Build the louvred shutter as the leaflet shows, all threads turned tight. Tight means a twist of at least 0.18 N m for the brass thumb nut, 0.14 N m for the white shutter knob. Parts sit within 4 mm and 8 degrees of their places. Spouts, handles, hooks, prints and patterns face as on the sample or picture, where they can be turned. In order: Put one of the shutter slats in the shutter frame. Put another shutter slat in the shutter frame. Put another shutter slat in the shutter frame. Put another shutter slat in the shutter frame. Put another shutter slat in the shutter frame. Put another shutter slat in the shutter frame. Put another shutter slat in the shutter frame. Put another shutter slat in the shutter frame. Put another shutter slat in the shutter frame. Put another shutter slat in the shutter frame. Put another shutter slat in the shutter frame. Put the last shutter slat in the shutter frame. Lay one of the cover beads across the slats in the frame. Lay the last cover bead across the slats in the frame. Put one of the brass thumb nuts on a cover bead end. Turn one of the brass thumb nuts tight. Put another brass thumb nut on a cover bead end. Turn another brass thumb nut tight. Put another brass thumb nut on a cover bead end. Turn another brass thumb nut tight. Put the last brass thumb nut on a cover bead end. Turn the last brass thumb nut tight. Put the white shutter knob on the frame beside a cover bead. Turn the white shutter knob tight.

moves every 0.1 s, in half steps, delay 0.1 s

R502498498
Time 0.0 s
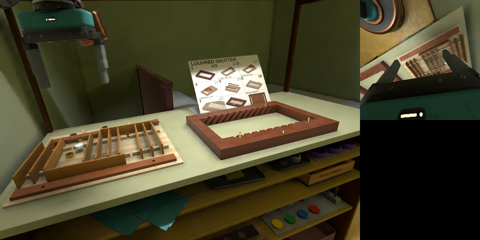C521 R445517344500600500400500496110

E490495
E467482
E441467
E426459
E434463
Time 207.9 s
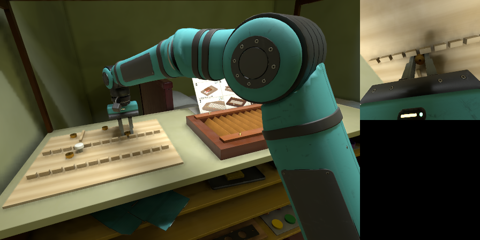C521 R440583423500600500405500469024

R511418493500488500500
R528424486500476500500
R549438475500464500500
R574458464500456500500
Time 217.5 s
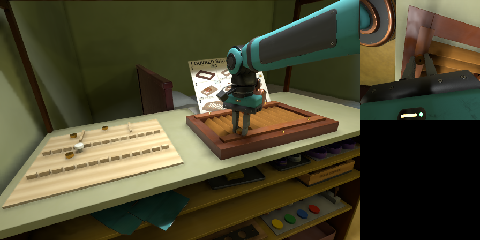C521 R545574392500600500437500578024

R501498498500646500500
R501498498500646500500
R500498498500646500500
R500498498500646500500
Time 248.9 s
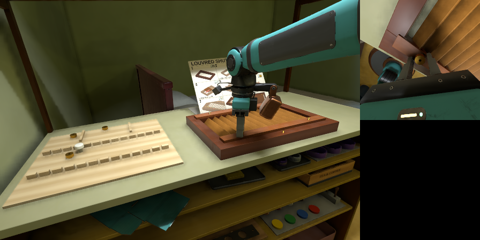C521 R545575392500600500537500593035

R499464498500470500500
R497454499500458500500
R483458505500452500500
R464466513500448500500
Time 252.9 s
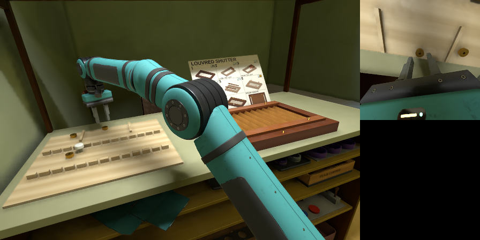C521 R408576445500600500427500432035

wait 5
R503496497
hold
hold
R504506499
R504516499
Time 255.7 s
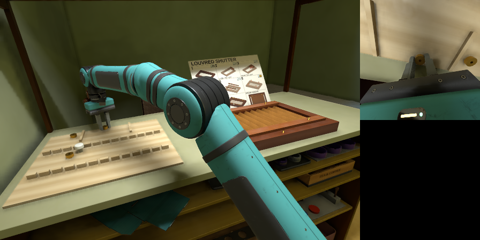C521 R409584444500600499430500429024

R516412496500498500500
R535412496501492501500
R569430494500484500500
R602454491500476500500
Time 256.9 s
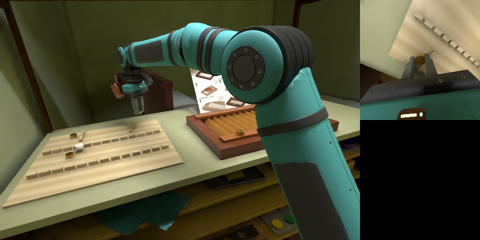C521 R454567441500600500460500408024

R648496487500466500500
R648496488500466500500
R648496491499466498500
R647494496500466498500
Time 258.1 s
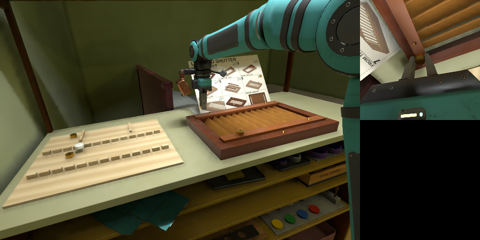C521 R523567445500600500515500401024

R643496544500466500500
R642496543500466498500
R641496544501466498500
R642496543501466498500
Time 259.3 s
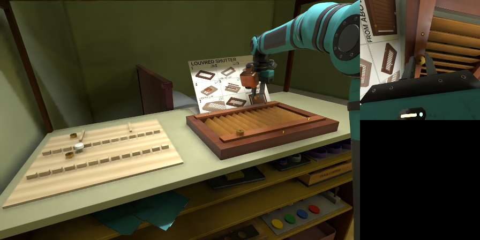C521 R589567466499600500566500425024

R563516520501468499500
R537520511501474499500
R515518505501482499500
hold
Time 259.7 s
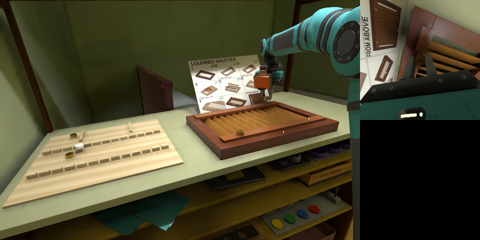C521 R600570470499600500578501437024

hold
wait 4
R496498498
hold
hold
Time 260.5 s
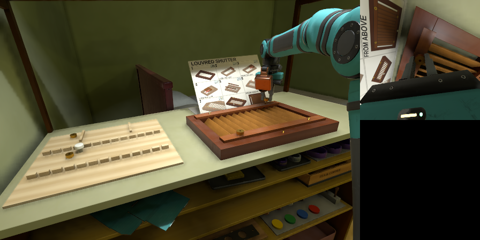C521 R600571470500600501579501439024

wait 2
R499498498
R497502500
R497506500
R497508500
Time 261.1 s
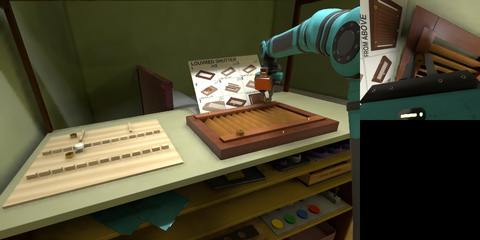C521 R599571470500600500579501439024

R499508498
R499508498
R499508498
hold
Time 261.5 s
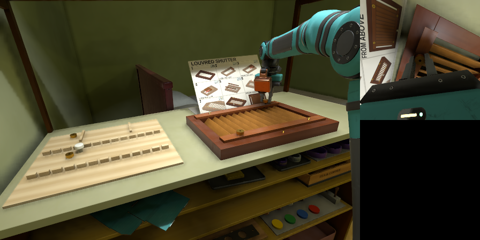C521 R599573470500600501579500439024

hold
R499496498
hold
R499496498500500500500
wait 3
R499498498500542500507
R499498498500586500500
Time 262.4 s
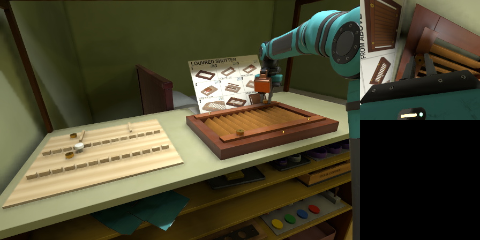C521 R599574470500600500579500439023

R499498498500624500500
R500498497500636500500
R499498497500638500500
R499498497500640500500
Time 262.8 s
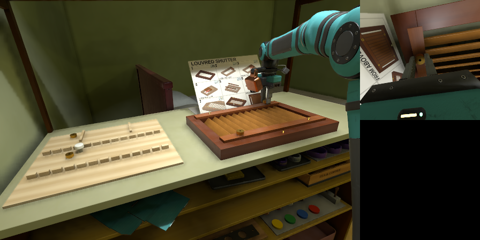C521 R599574470500600500528500404024

R499498496500640500500
R498498496500642500500
R499498496500642500500
R498498496500642500500
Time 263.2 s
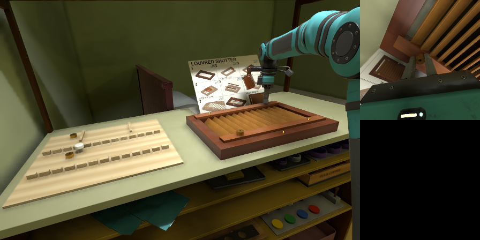C521 R599574470500600500453500412024

R498498497500640500500
R499498496500640500500
R498498496500640500500
R497498497500640500500
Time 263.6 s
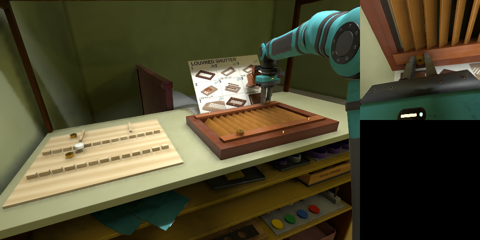C521 R599574470500600500405500470024

R497498495500640500500
R496498496500640500500
R497498496500642500500
R497498497500642500500
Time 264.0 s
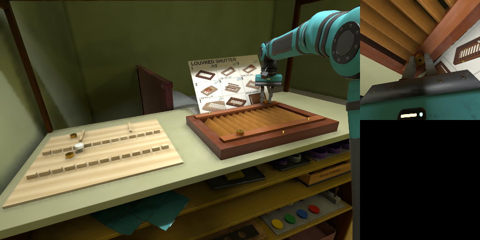C521 R599574470500600500411500545024

R496498498498642501500
R497498497499640501500
R497498498499640502500
R496498498500640500500
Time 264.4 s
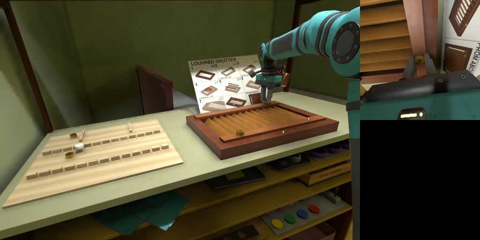C521 R599574470500600500468500595024

R497498497500640500500
R496498498500640500500
R496498499498642500500
R497498499498642501500
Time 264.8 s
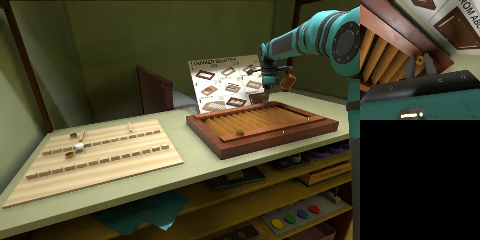C521 R599574470500600501543499590024

R497498499498642501500
R497498500501626501500
R498498499502552501500
R496498498502466501511
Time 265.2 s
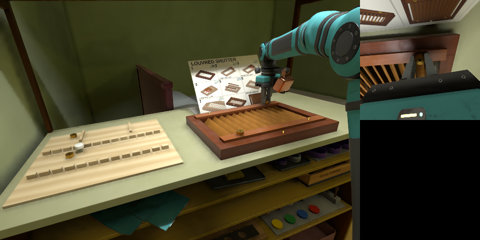C521 R599574470500600500593500537024

R496498499500396500500
R496498498500364500500
R499496497500356500500
R500496497500354500500
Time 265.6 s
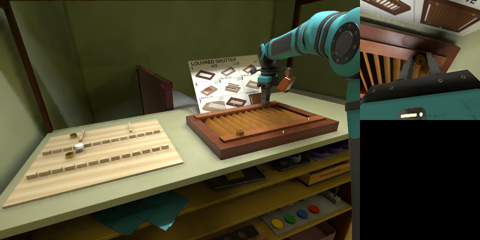C521 R599574470500600500565500576035

R501496497500354500500
R499498498500352500500
R500498498500352500500
R500498498502352500500
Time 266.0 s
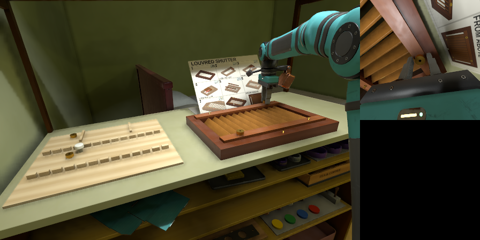C521 R599574470500600500490500599035

R498496498502354500500
R499496497502354501500
R500496497500354500500
R499498499500354500500
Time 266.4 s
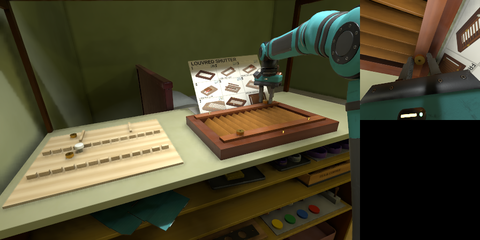C521 R599574470500600500421500561035

R499498498500352500500
R499498498500352500500
R500496498502352500500
R500496498502354500500
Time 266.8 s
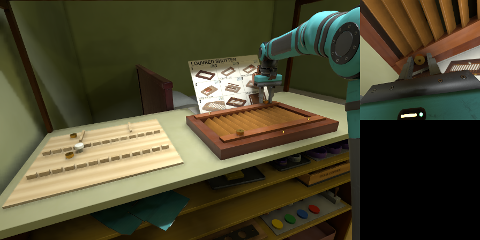C521 R599574470500600500401500485035

R499496498502354500500
R499498497500354500500
R500498497500354500500
R500498497500354500500
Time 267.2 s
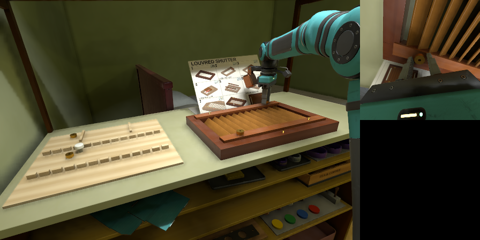C521 R599574470500600501442500418035

R499498498500354500500
R499498498500352500500
R498498498500352500500
R498498498500352500500
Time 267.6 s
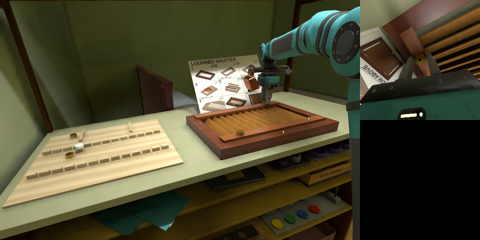C521 R599574470500600501519501402035

R499496498500354500500
R499496497501362498500
R500496497500398497500
hold
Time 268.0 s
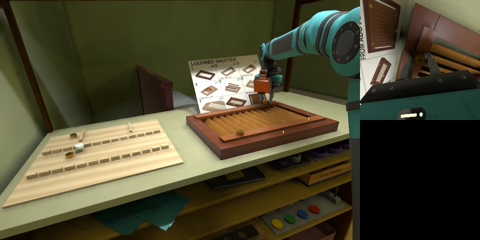C521 R599574470499600500583501445035

R499498498500478500500
hold
hold
R499498498500500500500
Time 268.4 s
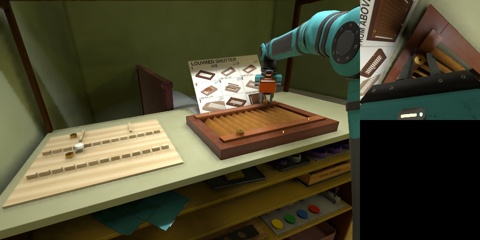C521 R599574470500600500591501459035

hold
R499498498500524500486
R499496498500568500500
R499496498500610500500
R499496498500634500500
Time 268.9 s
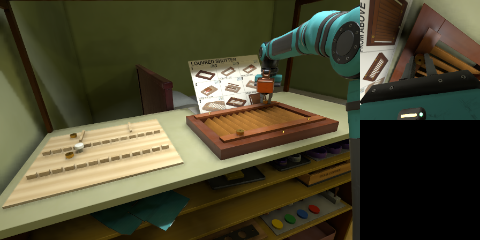C521 R599574470500600500582500443024

R499496498500644500500
R500496497500646500496
R499496497500648500500
R499496498500646500500
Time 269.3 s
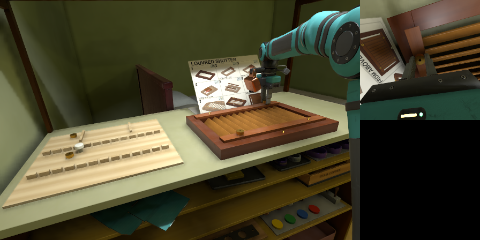C521 R599574470500600500519500402024

R498496496500646500500
R500496496500646500500
R499496496500648500500
R498496497500648500500
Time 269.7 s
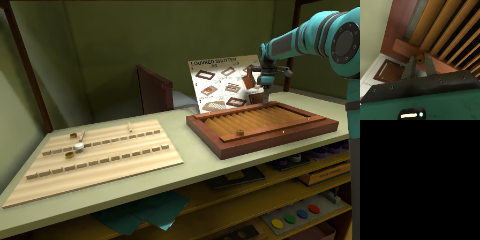C521 R599574470500600500442500418024

R499496496500648500500
R498496496500648500500
R499496497500646500500
R499496496500646500500
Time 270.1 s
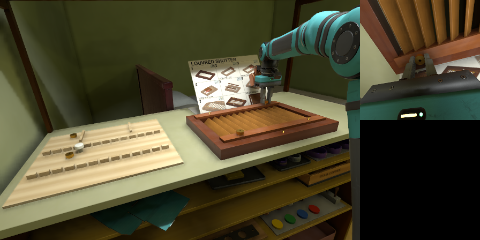C521 R599574470500600500401500486024

R498496496500646500500
R497496496500648500500
R499496496500648500500
R498496497500648500500
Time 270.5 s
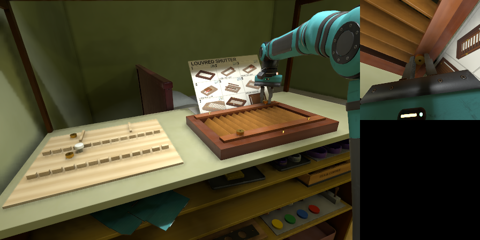C521 R599574470500600501421499562024

R499496496499646501500
R498496496497646501500
R497496497497646501500
R499496496498648500500
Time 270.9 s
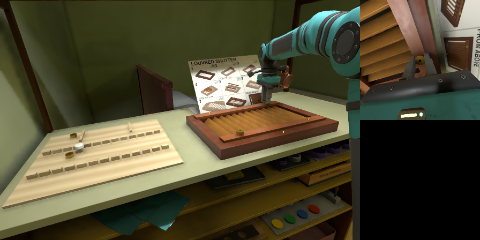C521 R599574470500600501490499600024

R498496496500648500500
R497496496500648500500
R498496496498646501500
R498496497498646501500
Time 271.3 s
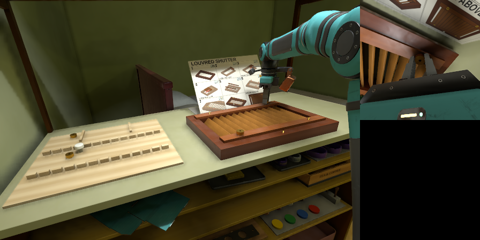C521 R599574470500600501566499575024

R498496496499598501500
R498496496500514500500
R497496497500430500511
R497496497500378500500
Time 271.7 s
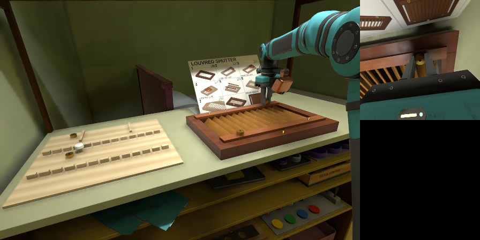C521 R599574470500600501592500539024

R497496496500358500500
R500498497500352500500
R502500499500352500500
R499498498500352500500
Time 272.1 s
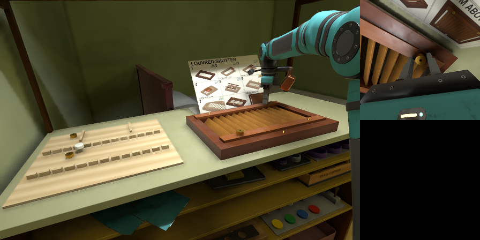C521 R599574470499600500540500592035

R499498498500352500500
R498496498502354500500
R500496498502354498500
R499496497503354499500
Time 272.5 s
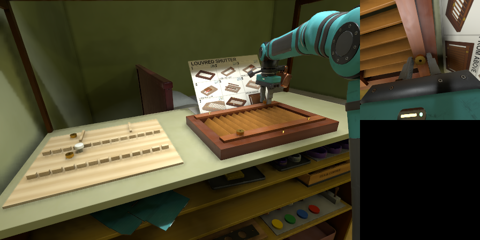C521 R599574470499600500461500592035

R499498497501352498500
R498498499500352500500
R499498498500354500500
R499498498500354500500
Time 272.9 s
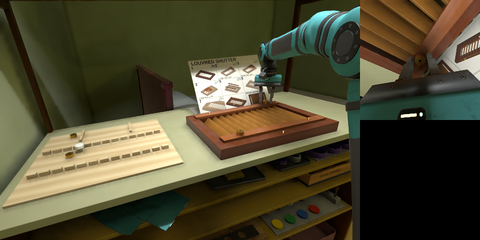C521 R599574470500600500406500535035

R499498498500354500500
R500496498500352500500
R500496498500352500500
R501496498500354500500
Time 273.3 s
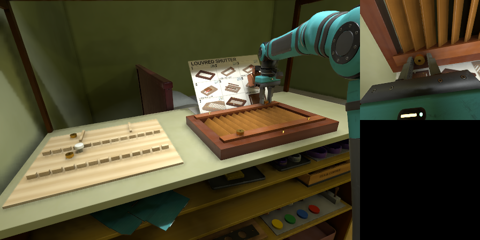C521 R599574470500600500410500457035

R499498497500354500500
R499498499500354500500
R499498498500354500500
R499498498500354500500
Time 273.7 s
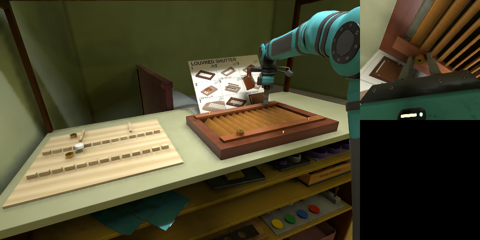C521 R599574470500600500469500405035

R500498498500352500500
R500498498500352500500
R498496498500352500500
R499496497500354500500
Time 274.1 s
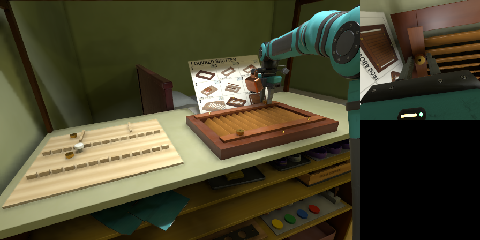C521 R599574470500600501548501412035

R498496499498378499500
R499498499499420499500
hold
R499498498500488500500
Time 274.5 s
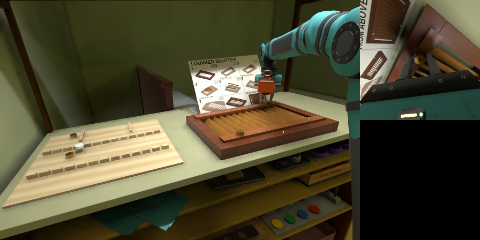C521 R599574470500600500590500457035

hold
hold
R499496498500546500486
R499498498500590500500
